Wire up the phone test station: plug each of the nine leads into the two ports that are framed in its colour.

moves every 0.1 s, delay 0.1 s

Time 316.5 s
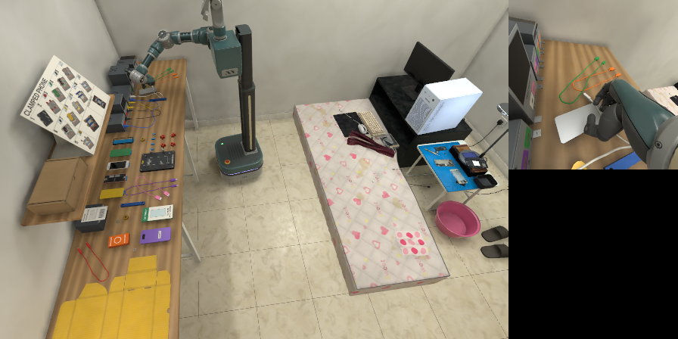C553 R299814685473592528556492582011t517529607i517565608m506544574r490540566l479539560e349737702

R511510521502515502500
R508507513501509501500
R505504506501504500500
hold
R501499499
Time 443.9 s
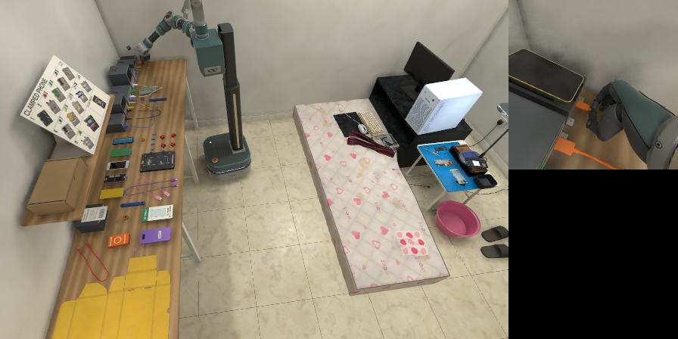C553 R267821768473596500488497599000t518537606i519552608m506543572r491540564l479539558e352732761

Ri501495497m500500497l500500498
Rt500505498i501494497m500500497r499500497l500501498
Rt500506497i501493496m500500497r500500497l501501498
Rm500500497l501501498
Rt501508496i502492495m500500497r500500497l500501498
R500499499m500500497l500500498
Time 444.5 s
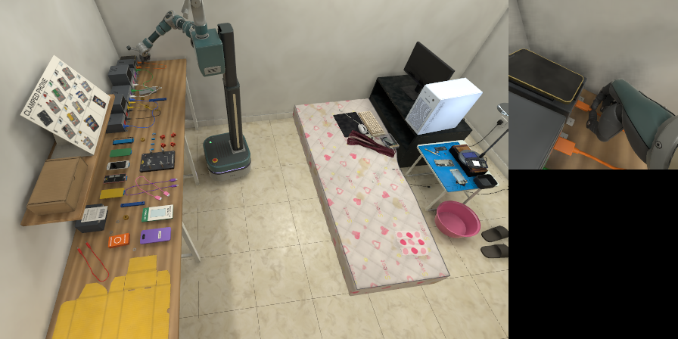C553 R267821768473596500488497599000t517537606i519552609m506543567r490540560l479541555e352732761

R498497498500502500500
R495496496499504500500t501510495i499490493m500500497r500501498l500501498
R493496494499505500500i498489492m500501498l500501498
R493497494500504501500t502510495
Rt504511494i501488491r499502499
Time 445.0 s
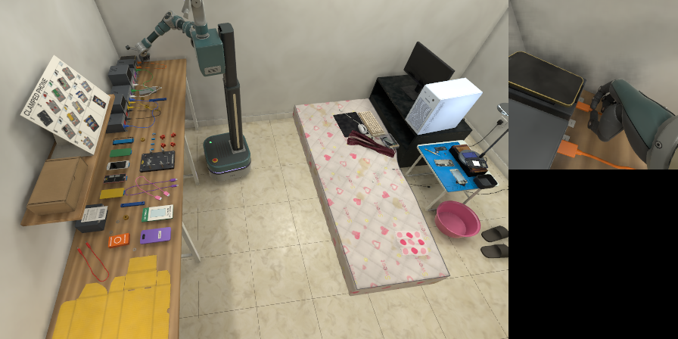C553 R266821768474597501495498600000t515538606i520553609m506544564r490541557l478542552e349732759

Ri501487491
Rt505512494r500501500
Rt505512493i502486490m500500501l500500501
R497498497t505511494i502488491r500500501
R499498498t504505497i501495495m500499505r500499502
R500499499t504499500i500503498m500500506r500498507l501498503
R501499499500500500500t503496501i499506499m500500506r500499504l501498506
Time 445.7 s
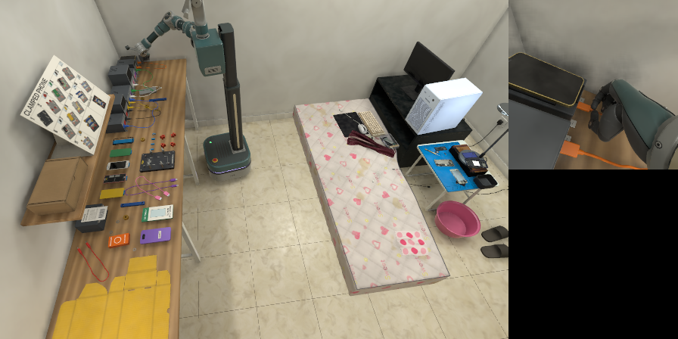C553 R266821768473596501495497600000t514538605i519553608m506544567r490542558l478542553e349732759

Rt503496501i499506500m500500506
R502498500i498506501r500500502l500499504
Ri499502500m500500502l500500502
Rm500500501r500500502
Ri500499500r500500502
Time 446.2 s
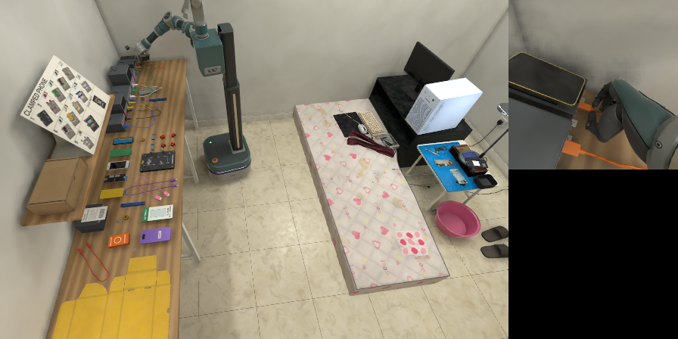C553 R266821768473596501495498600003t518534606i518560608m506544574r490541564l478539559e349732759

Ri500499500
Rt499501500
R502499500
hold
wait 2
R502496500t500494501i499505500
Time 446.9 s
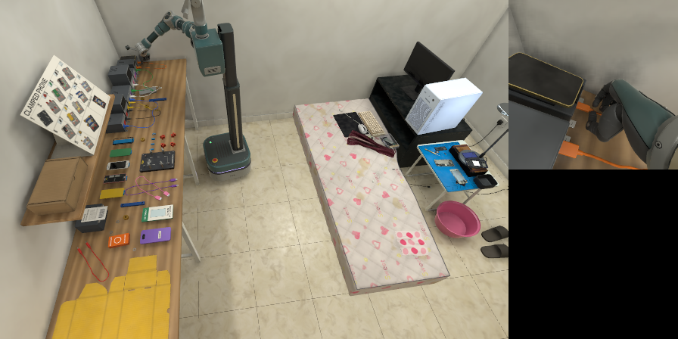C553 R266821768474596501495497600002t517535606i518560608m506543574r490541566l479540559e350732760

R503493500
R506487500t500495500
R510482499
R517476497
R523474494
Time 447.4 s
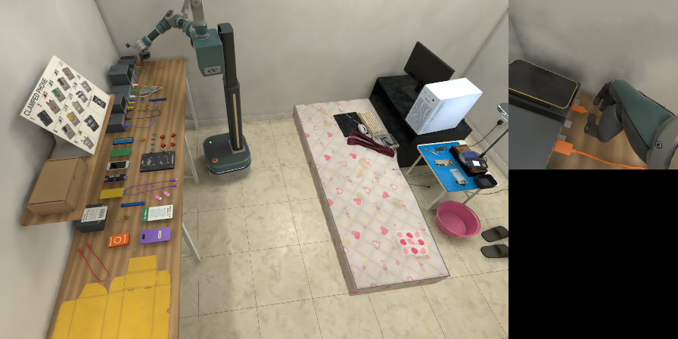C553 R271813768473596501495497600010t517529606i517565608m506543574r490541566l479540559e355730764

R529473486
R531475477
R533478466
R532481460
R529484461
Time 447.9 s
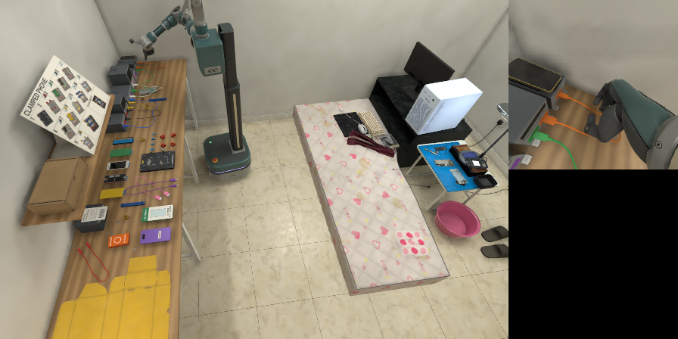C553 R286801753473596501495497600010t517529606i517565608m506543574r490541566l479540559e365727770

R525487467
R519491475
R512493483
R506496491
hold
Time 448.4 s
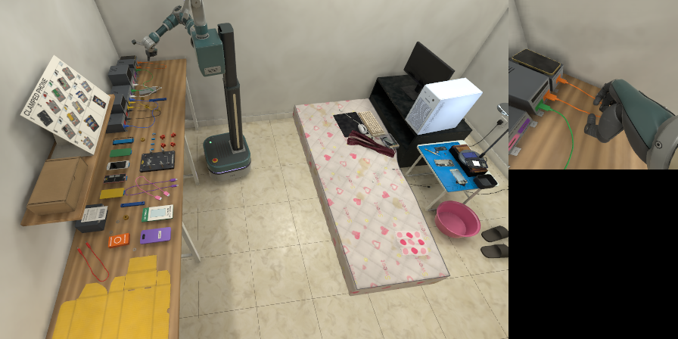C553 R293797744473596501495497600010t517529606i517565608m506543574r490541566l479540559e365727770

hold
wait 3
R501500498
hold
hold
hold
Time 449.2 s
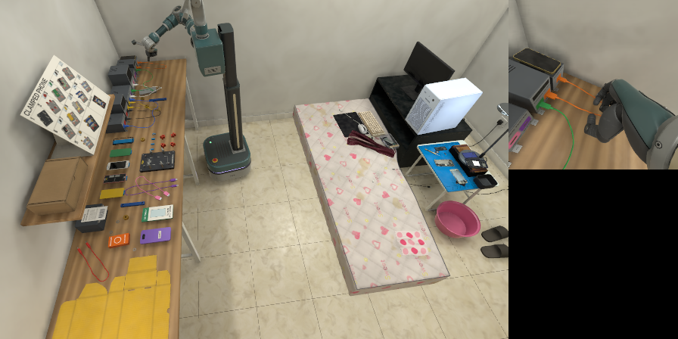C553 R293798744473596501495498600010t517529606i517565608m506543574r490541566l479540559e365727770

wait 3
B500501500
B500504500
R501499499 B500510500
B501516500
B501522500
B501526500
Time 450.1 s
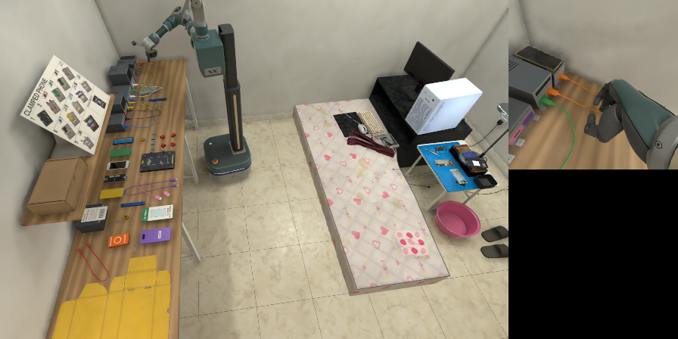C553 R294798737473596501495498600010t517529606i517565608m506543574r490541566l479540559e366727765

B501531499
B501536499
B501541499
R501499499 B501545500
B501549500
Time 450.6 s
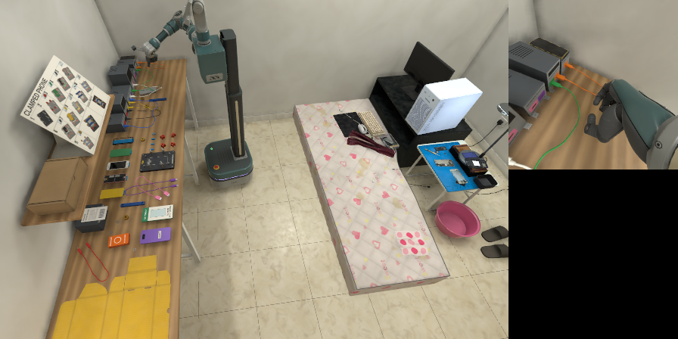C553 R299798718473596501495498600010t517529606i517565608m506543574r490541566l479540559e371727746

B502554500
B502558499
B502561499
B502564499
B502567499
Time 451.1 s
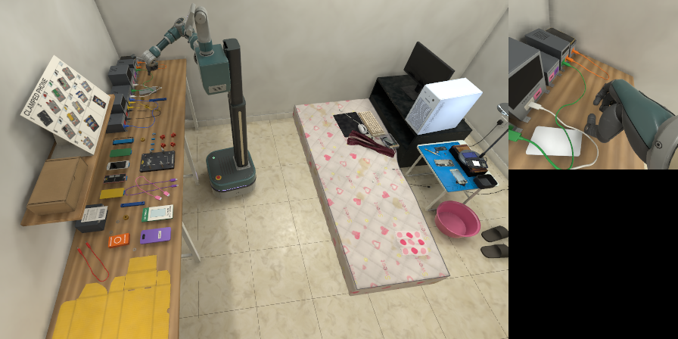C553 R306798691473596501495498600010t517529606i517565608m506543574r490541566l479540559e378727718

B502570499
B502573499
B502575500
B502577499
B503578499
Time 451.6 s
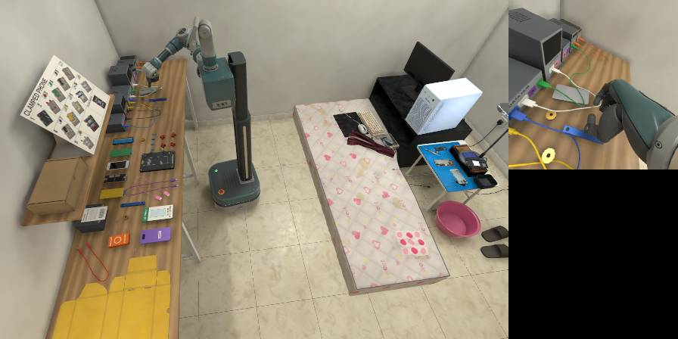C553 R315798655473596501496498600010t517529606i517565608m506543574r490541566l479540559e387727681

B503579499
B503579499
B502579499
B502579499
B502579499
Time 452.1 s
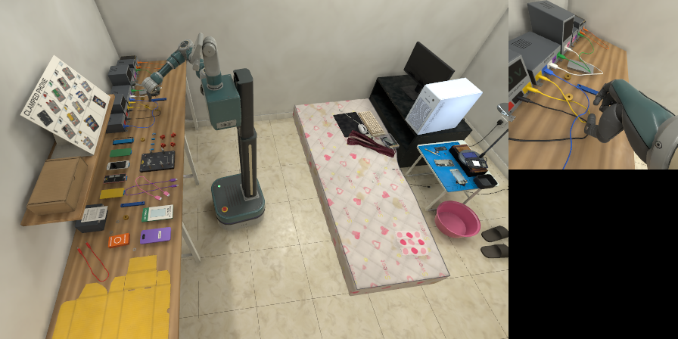C553 R325798616473596501496498600010t517529606i517565608m506543574r490541566l479540559e397727642

B502578499
B502577499
B502575499
B503573499
B503571499
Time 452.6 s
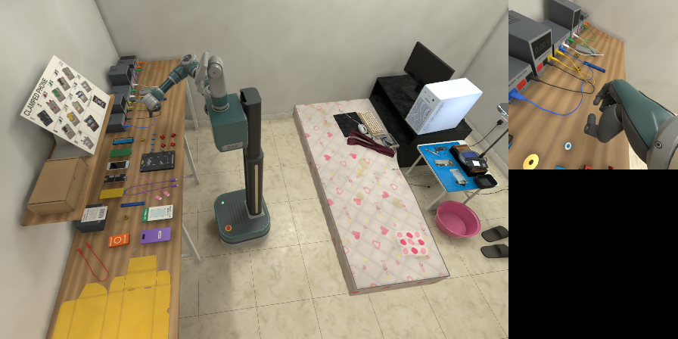C553 R334798579473596501497498600010t517529606i517565608m506543574r490541566l479540559e407727604

B502568500
B502565500
B502562499
B502559499
B501555499
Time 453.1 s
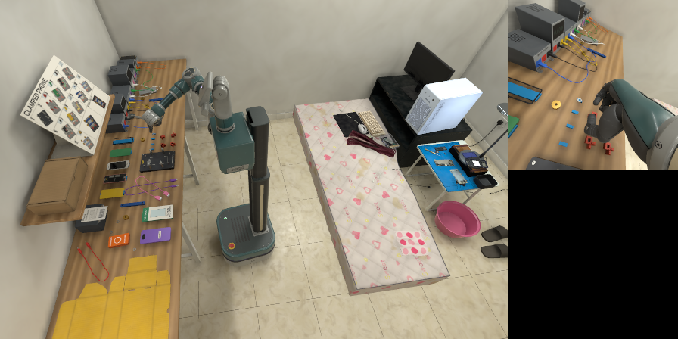C553 R342798547473596502497498600010t517529606i517565608m506543574r490541566l479540559e414727572

B501551500
B501547499
B502542499
B501537499
B501532500
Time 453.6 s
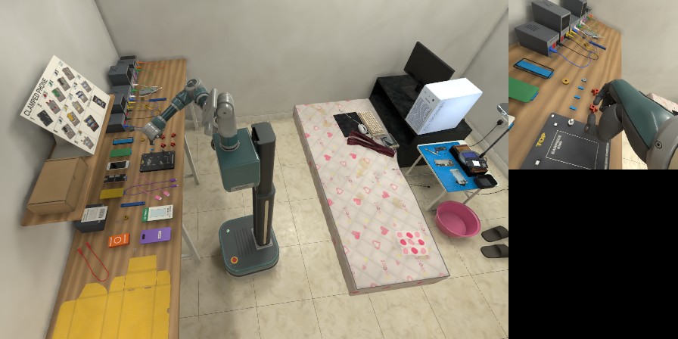C553 R347798524473596502497497600010t517529606i517565608m506543574r490541566l479540559e420727550

B501528500
B501522500
B500517500
B500512500
hold
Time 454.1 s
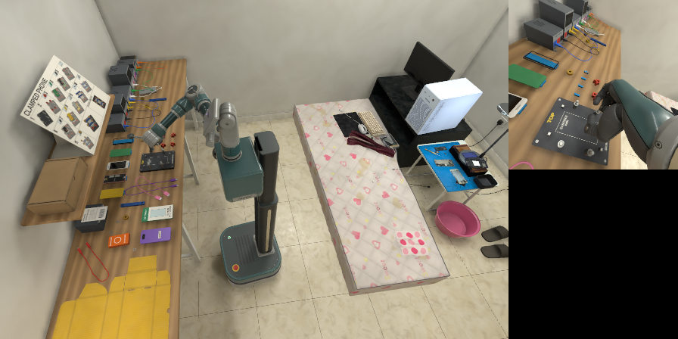C553 R349798514473596502497498600010t517529606i517565608m506543574r490541566l479540559e422727539

hold
hold
hold
hold
hold
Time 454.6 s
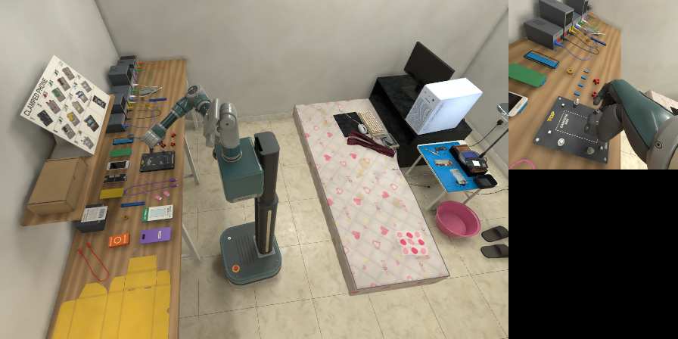C553 R350798514473596502497498600010t517529606i517565608m506543574r490541566l479540559e422727539

hold
hold
hold
R502500498500504500500t500499500i500501500
R503501495500509500500t500498500i500502500
R504503490501516500500
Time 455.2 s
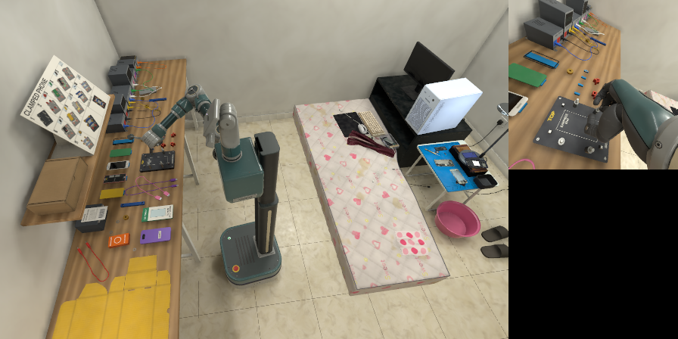C553 R350798513473596502501498600011t517529606i517565608m506543574r490541566l479540559e420727538

R505504487501523501500t500498500i500502500
R506505484501529501500
R507506482501534501500t500498500
R508507481501536500500t500499500
R508507481501536500500e472506474
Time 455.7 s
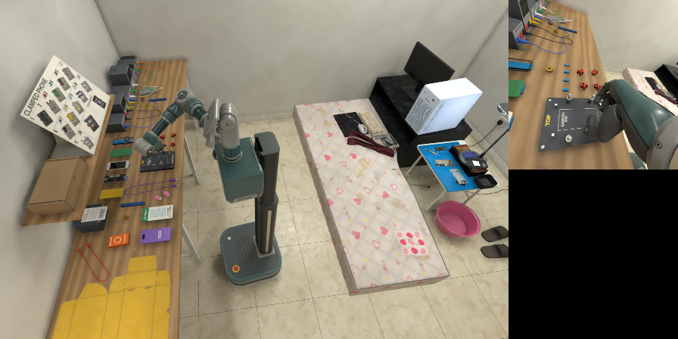C553 R352801506477595518552496586015t517526606i517567608m506543574r490541566l479540559e405729527

R508506481501536500500e474499474
R507505481502536500500e476492474
R506503481502536500500e477489474
R506503481502536500500e483496478
R507503482501536500500e488505484
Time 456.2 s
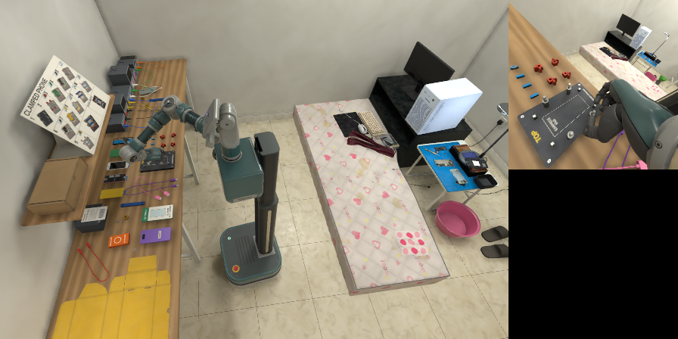C553 R356803498491594531590494544015t517526606i517567608m506543574r490541566l479540559e394727514

R508504482501536500500
R507503482501536500500
R506503482501536499500
R506503482501536499500
R507503482501536499500
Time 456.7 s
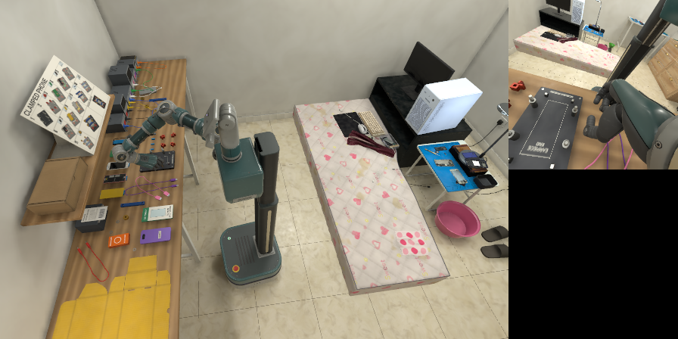C553 R359805489512593534598494482015t517526606i517567608m506543574r490541566l479540559e391732511

R507502483501536499500
R507502483500536499500
R507503483500536499500
R507503483500536499500
R507503483500536499500
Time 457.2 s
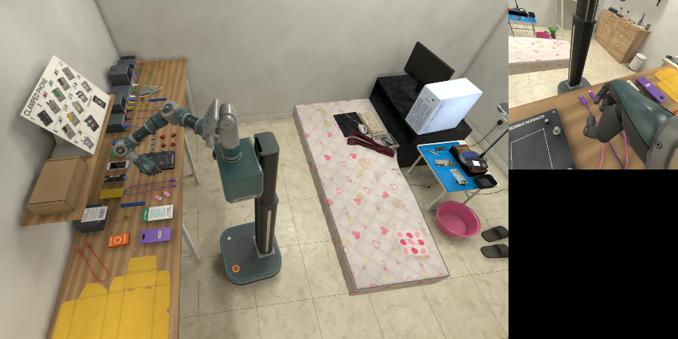C553 R363807480532593521568494427015t517526606i517567608m506543574r490541566l479540559e396735517

R507504484500536499500
R507505485500536499500
R507507486500536499500
R507508486500536499500
R507511487500536499500
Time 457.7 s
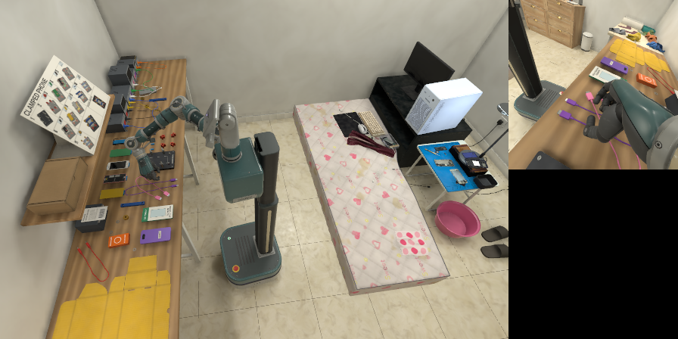C553 R366810471540592499511494401015t517526606i517567608m506543574r490541566l479540559e408735529

R507511486500535500500
R508512486500534500500
R508511486500530499500
R508511487499524499500
R506509488499516500500
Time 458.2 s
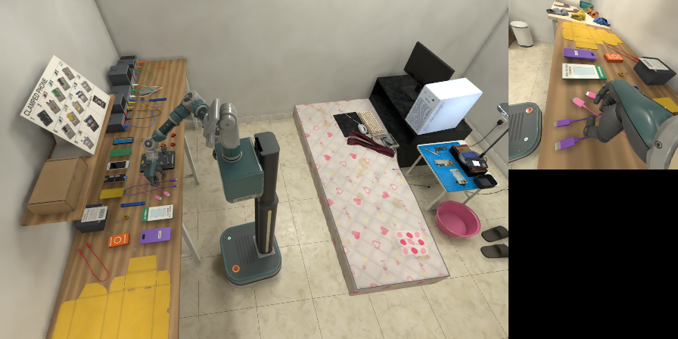C553 R369816463535591477454495411015t517526606i517567608m506543574r490541566l479540559e419735537

R505507491500510500500
R503503495
R502500498
R502499499
R502499499500500500500
hold
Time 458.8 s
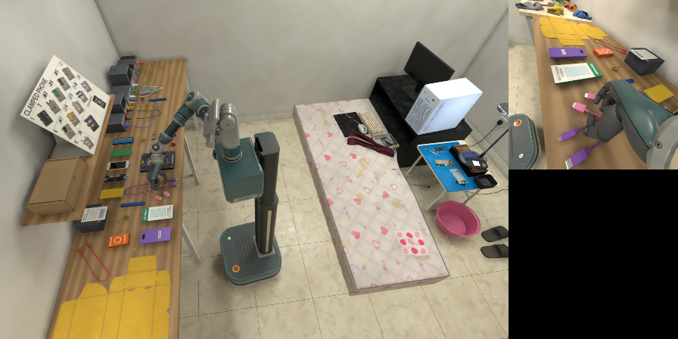C553 R370819460532591473444495418015t517526606i517567608m506543574r490541566l479540559e421735537

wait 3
R501497501500497500500t500501499i500498499
R502494503500493500500t500504499i500496498m500500498r500500499l500500499
R503490507500487501500t500501500i500498500m499500500r500499500l500499500
R504488511500482501500t501505499i501496499m500500498r500500499l500500499
R505489516500478500500t500500501i500501501m500500501r500500501l501500501
